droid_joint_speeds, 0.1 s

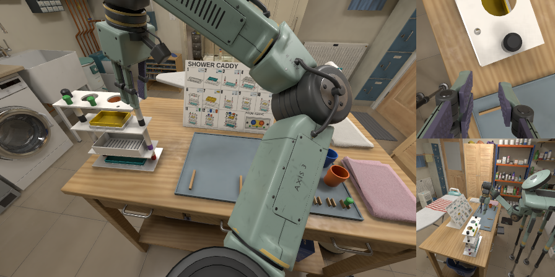R joints 29 115 -51 99 121 -106 17, 568 233 308, 9 24 -97, 95 -32 0, 28. Torso joints 608. Base. Head 8 42. Camera 239 11 493, 73 10 -68, 14 -99 0

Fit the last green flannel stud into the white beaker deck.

[0.61, -0.33, 0.24, 0.52, 0.05, -0.08, 0.05, 0.77, 0.007, 0.000, 0.000, 0.00, 0.00, 0.00]
